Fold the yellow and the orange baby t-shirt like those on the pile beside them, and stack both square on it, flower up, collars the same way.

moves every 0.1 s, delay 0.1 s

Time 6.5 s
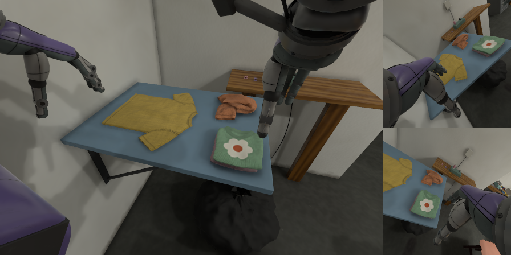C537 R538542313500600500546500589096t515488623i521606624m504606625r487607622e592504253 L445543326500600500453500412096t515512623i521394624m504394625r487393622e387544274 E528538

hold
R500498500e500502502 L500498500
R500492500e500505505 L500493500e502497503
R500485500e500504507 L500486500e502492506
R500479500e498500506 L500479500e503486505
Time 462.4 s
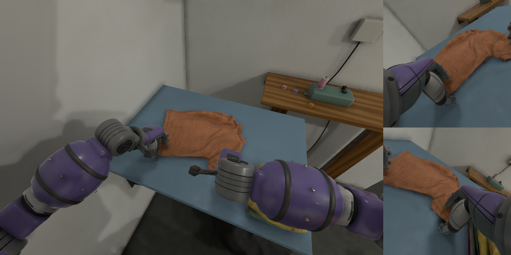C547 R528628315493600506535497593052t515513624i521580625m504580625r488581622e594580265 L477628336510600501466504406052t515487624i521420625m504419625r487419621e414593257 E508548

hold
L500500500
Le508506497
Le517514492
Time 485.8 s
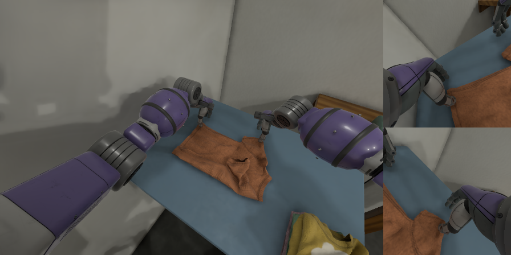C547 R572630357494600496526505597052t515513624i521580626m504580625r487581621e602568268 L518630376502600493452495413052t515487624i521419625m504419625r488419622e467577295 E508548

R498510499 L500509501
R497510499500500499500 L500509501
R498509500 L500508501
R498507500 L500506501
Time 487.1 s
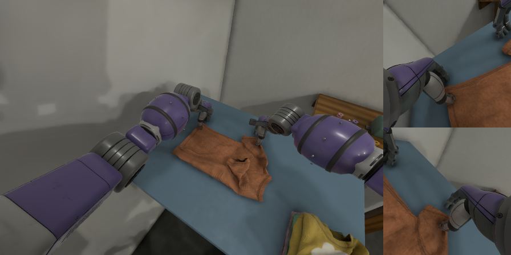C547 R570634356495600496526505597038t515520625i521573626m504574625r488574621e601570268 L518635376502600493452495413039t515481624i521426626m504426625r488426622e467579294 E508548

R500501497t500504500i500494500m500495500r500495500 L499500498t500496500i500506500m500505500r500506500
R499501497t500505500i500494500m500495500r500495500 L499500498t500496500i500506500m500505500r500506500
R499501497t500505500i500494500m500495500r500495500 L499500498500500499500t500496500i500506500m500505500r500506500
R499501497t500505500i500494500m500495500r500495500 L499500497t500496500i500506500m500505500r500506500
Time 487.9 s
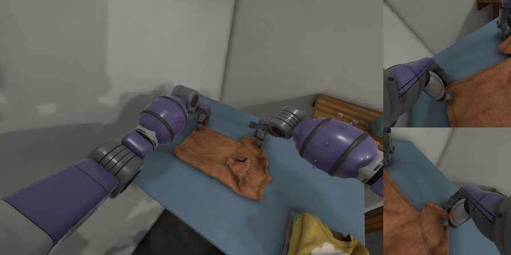C547 R570634353495600497525504597015t515531625i521559626m504562626r488561621e602570266 L517635374503600494452496413016t516471624i521441626m504438625r488441622e464582292 E508548

R500501497t500505500i500494500m500494500r500495500 L500501498t499495500i500506500m500505500
R500500498t500505500i500495500m500495500r500495500 L499500498t499495500i500507499m500505500r500505500
R499501498t500506500i500493499m500495500r500495500 L498500498t500495500i500507499m500505500r500505500
R499501498t500506500i500493499m500494500r500495500 L498500498t500494500i500506499m500505500r500505500
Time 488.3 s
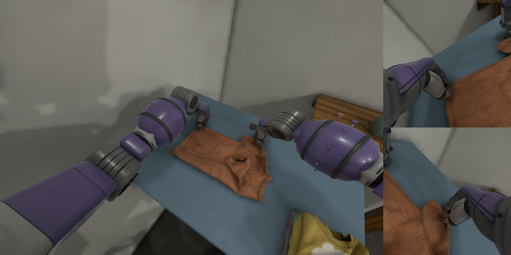C547 R569634352495600497526504597003t515536625i521554626m504556626r488555622e603570265 L516635373503600494452496413004t515466625i521448626m504444625r488447622e463583292 E508548

Rt500507500r500495500 Lt500494500m500505500r500505500
Rt500509499m500494499r500495500 Lt500493500m500505500
Rt500506498m500497499r500495500 L500501500t500494499m500506500
Rt502523491i498486494m501492496 Lt501487496i499507497m500503498
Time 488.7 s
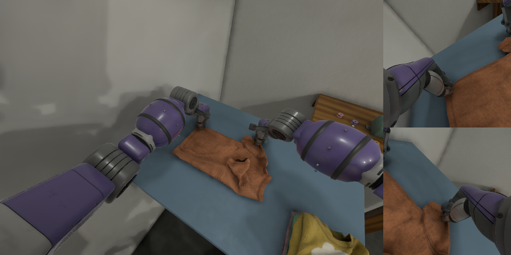C547 R569634352495600498526504597000t515538626i522551626m504553627r487549622e603570265 L516634372503600494452496413000t515463626i522449626m504449626r488453622e463583291 E508548

Rt504538481i496477489m501487493 Lt503470487i497517492m501508495
Rt507549471i495472485m501484491 Lt506456475i496526486m501512492
Rt507548471i494474485 Lt507454472i495528485m501514492
R500500499 L500500500i494525486
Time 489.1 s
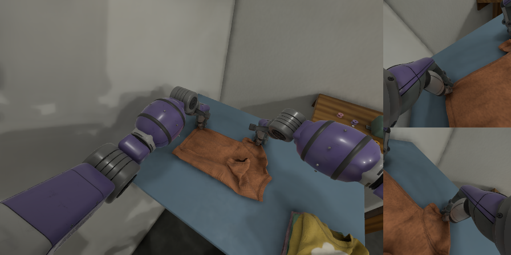C547 R569634352495600497525504597000t513539625i522548625m504552626r487547622e603570265 L516635372503600494452496413000t515460625i523451625m506449626r488453622e463583291 E508548

R500496498501501499500 L499498499501500499500
R499492497502501499500 L498495498502500499500i495526485
R497488497503501500500 L498493496502500499500t507456473
R497486496503501500500 L498492496502500499500
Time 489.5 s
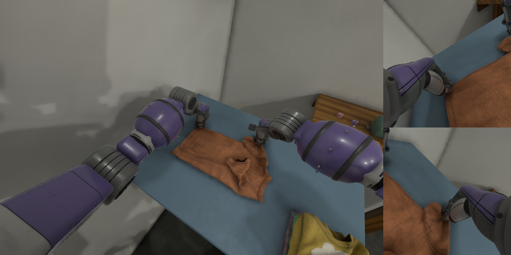C547 R569632351496600499526502596000t514540625i522549625m505552626r487547622e604570264 L515633372504600496452498413000t514458624i522452625m505447627r488453622e461585290 E508548

R498485495503502500500 L498492496503500498500
R497486496503502500500 L497492497503500498500m501518490
R498488497502501500500 L498493497502500499500
R498491497502501500500 L499494498501500499500
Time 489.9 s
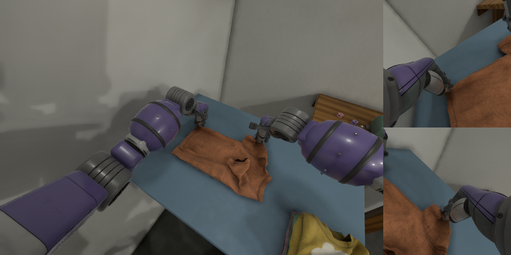C547 R567626349496600504529498596000t514540625i522549625m505552626r487547622e607569262 L514630370506600500452503413000t513456623i522452625m503447627r488453622e457587288 E508548

hold
R500499500500500500500 Lt509460475
hold
hold
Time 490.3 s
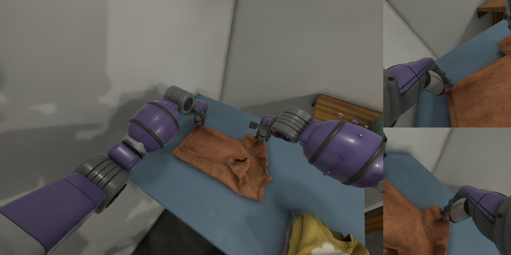C547 R567624349496600505529496596000t513540625i522549625m505552626r487547622e607569262 L514629370506600500452503413000t513456623i522452625m502447627r488453622e457587288 E508548

hold
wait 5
R498497498501500500500
R497493495502501500500
R496491494502502500500 L499499499501500500500
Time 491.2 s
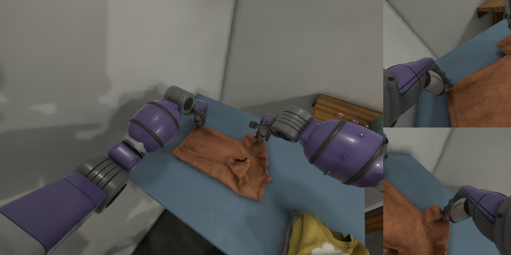C547 R567623348496600506530495595000t513540625i522549625m505552626r487547622e607569261 L514629370506600500451503413000t513456623i522452625m502447627r488453622e457587288 E508548

R495490493502502500500 L499498498
R494489492503502500500 L498497497502500499500
R494490490503502500500 L498496497
R493491489503502500500e503497497 L497496496502500499500e491501498
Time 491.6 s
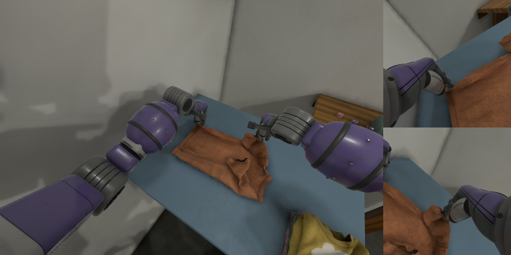C547 R564619345496599510532491594000t513540625i522549625m505552626r487547622e609569259 L514628369507600502452506413000t513456623i522452625m502447627r488453622e455588286 E508548

R492492488502502499500 L497496496e489500499
R491492487502503499500 L497498496502500499500e490502497
R489494484502503500500 L497499495
R488494482503503500500 L496498494502500499500
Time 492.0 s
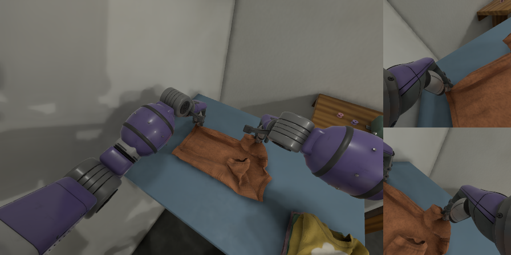C547 R561616339497599514536488593000t513540625i522549625m505552626r487547622e610569258 L513627367508600505451508413000t513456623i522452625m502447627r488453622e451589285 E508548

R488496481502503500500 L496499494
R487497481502503500500 L496501493501500499500
R487498482502503500500 L495500493
R487500482501503499500 L495501493501500499500
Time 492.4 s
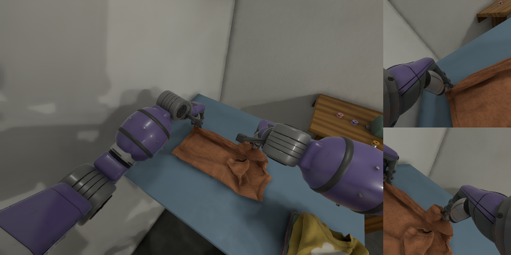C547 R556614332498598518540485590000t513540625i522549625m505552626r487547622e609571256 L511626365509599507452510413000t513456623i522452625m502447627r488453622e448591283 E508548

R487503481501503499500 L495500493
R487506481501503500500 L495500493501500499500
R487507482500503500500e494508500 L495500493
R488508483500503500500 L496501494
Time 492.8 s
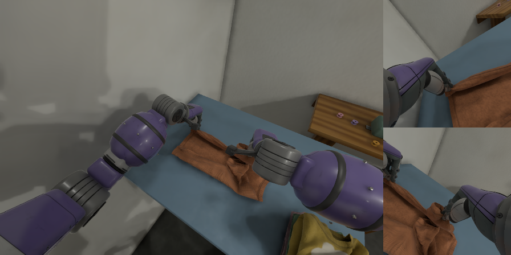C547 R550616324499598519544483588000t513540625i522549625m505552626r487547622e606575256 L509627362510599508452512413000t513456623i522452625m502447627r488453622e445593280 E508548

R489508485 L497502495
R491510486500502500500 L497504495
R492510488499502500500 L497503496
R493511489499502500500 L496503496499500501500
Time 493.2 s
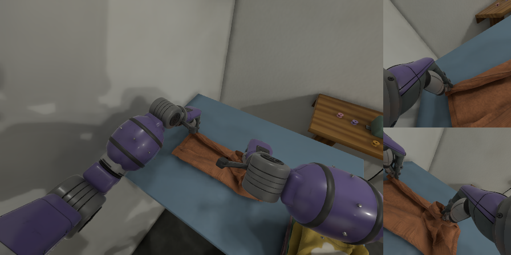C547 R547619319500598519546483587000t513540625i522549625m505552626r487547622e604578255 L508627360511599508452512413000t513456623i522452625m502447627r488453622e444594278 E508548

R493511491499502500500 L496504496
R494511492499502501500 L498505496
R495511493499501501500 L498504497
R496509495499501501500 L498503498
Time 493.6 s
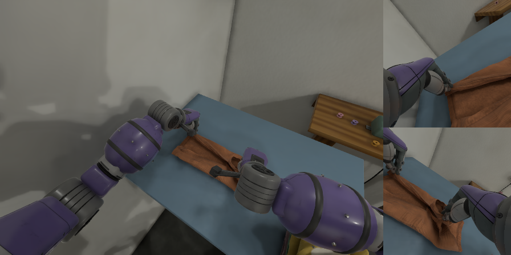C547 R544624314499598517549485586000t513540625i522549625m505552626r487547622e602582254 L506629358510599507452511413000t513456623i522452625m502447627r488453622e443595277 E508548

R497508496 L499503498
R498505497
hold
hold
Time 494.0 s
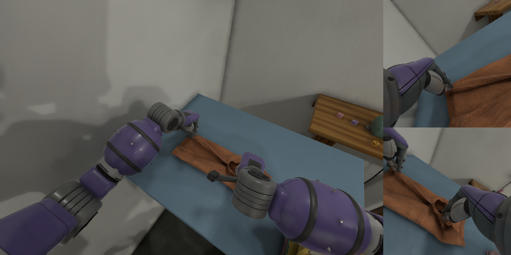C547 R543626313499599517549486586000t513540625i522549625m505552626r487547622e601584253 L506630358510599507452511413000t513456623i522452625m502447627r488453622e442595276 E508548

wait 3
Le508505495
Le517510490
Le522512487
Rt508545472 Le523511488
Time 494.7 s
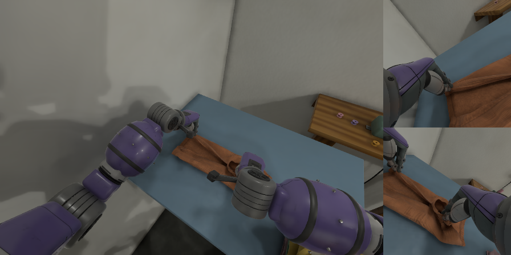C547 R543626313499599517549486586000t513540625i522549625m505552626r487547622e601584253 L506630358510599507452511413000t513456623i522452625m502447627r488453622e448598273 E508548

hold
hold
R500500500
hold
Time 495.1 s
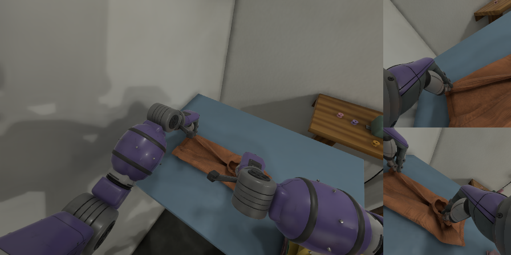C547 R543626313499599517549486586000t513540625i522549625m505552626r487547622e601583253 L506630357510599507452511413000t513456623i522452625m502447627r488453622e451600271 E508548

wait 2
R500500500499500500500t508544474i496475486m500485492r500501500e500497503 L499500500499500500500t508461476i496525486m503517491r500499500
R499500499t505530485i498486493m499494495r499507501 L499500500498500501500t506475487i497514493m502508494r499494501
R499500499498500501500t503502497i499507500m499509499r499517501 L499500500498500501500t503500498i500495499m501494498r499487501e496496506
R499500498t502484500i500519501m500516500r500518500 L500500499498500501500t502517501i499484500m501486499r500482501e494496507
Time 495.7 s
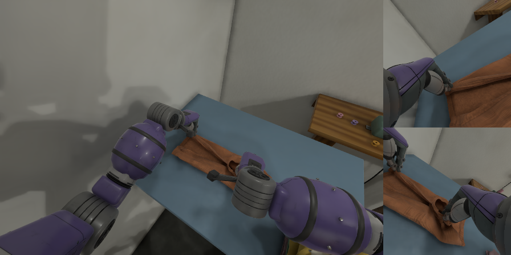C547 R543626313499599515549487586000t512541624i520551625m503555625r487554622e601583254 L506630357509599505451509413000t513455623i523451625m503445626r487447622e451599273 E508548

R499499499498500501500t504480500i501521500m501516499r500518500 L499500499498500501500t503521501i498480500m501486498r501488499e493495507
R499499499t502480500i501518499m501513499r501510499 L500500499498500501500t503522502i498482500r501491499e495495507
R499499499499500501500t500492500i500507499m500505500 L500500500498500501500t501508501i499493501m500497500r500495499
R499500498499500501500t500499500i500501500 L500500500498500501500t500501500
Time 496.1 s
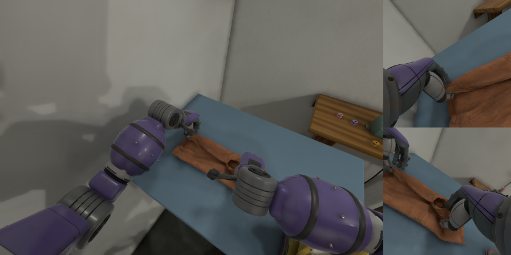C547 R542626312498599513549490586035t515521624i521572625m504572625r487570622e601583254 L505630357507600502451505413031t515477624i521430625m504432625r488433622e448597275 E508548

R499499499498500501500r500501500 L500499500498500501500t500497500i500502500
R499499499 L500500499497500502500
R499499499499500501500
R499500498498500501500 L500500499498500501500
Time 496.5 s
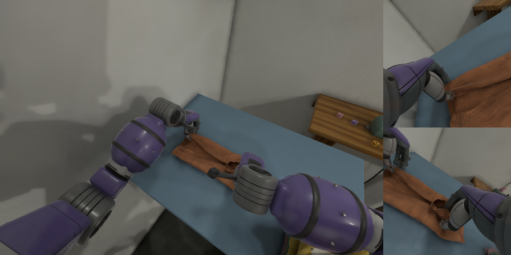C547 R542626312496599511549492587033t515523624i521571625m504571625r487571621e601583254 L505630357505600499451501413027t515474624i520432625m504432625r487432622e449596276 E508548

R499498497498500501500 L498500498498500501500
R498496496498500501500 L497500496497500502500
R497495496497500501500 L496500495496500502500
R496494496497500502500 L495499493496500502500
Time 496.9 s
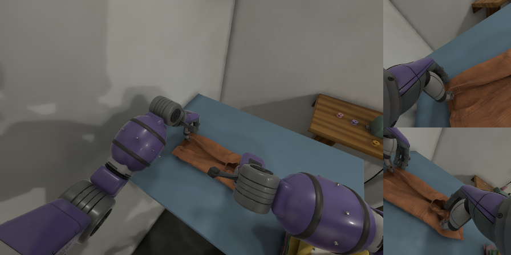C547 R541625310495600508550496587033t515523624i521571625m504571625r487571622e601583254 L504630355503600494451496413027t515474624i520432625m504432625r487432622e449596277 E508548

R497492497497500502500 L495499493496500502500
R499491498497499502500 L495499492495500503500
R499489499498497501500 L494498492496500503500
R499487501500496500500 L494497491
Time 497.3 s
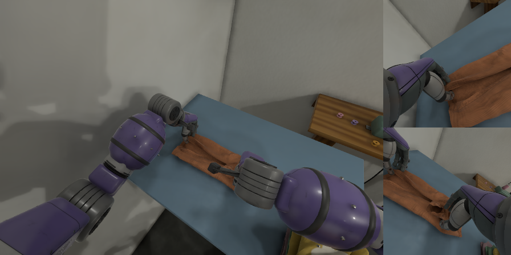C547 R540621309492600504548500588033t515523624i521571625m504571625r487571622e601581255 L502629352499599489452490413027t515474624i520432625m504432625r487432622e448595277 E508548

R499488501500495500500 L494494491499500500500
R499490502500495500500 L493490491
R500492504500495500500 L494489491501500499500
R501493507500496499500 L494490491502499499500
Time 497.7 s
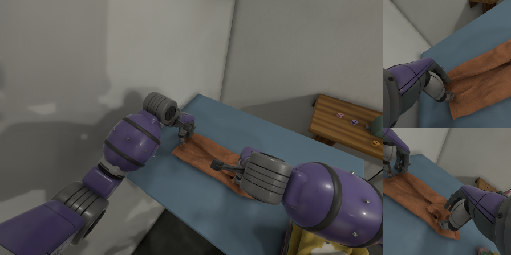C547 R540616310492600504542500591033t515523624i521571625m504571625r487571622e603579256 L499626348500599489452490413027t515474624i520432625m504432625r487432622e445596275 E508548

R503495509500496499500e504491505 L494491492503499499500
R504496510500496499500 L494491492503499499500
R505497511499497500500 L495493492502500498500
R505498511499497500500 L496494493502500499500
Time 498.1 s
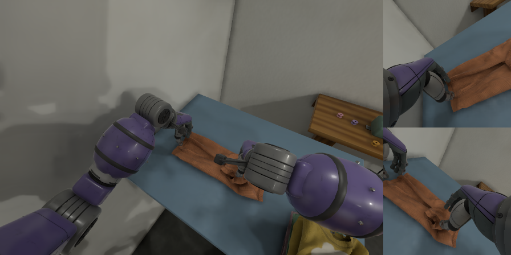C547 R541615314493600503537500593033t515523624i521571625m504571625r487571622e604576258 L497622345502600493453494412027t515474624i520432625m504432625r487432622e441598272 E508548

R504498510 L496495495501499499500
R504499508500498500500 L497495496501499499500
R502500505
hold
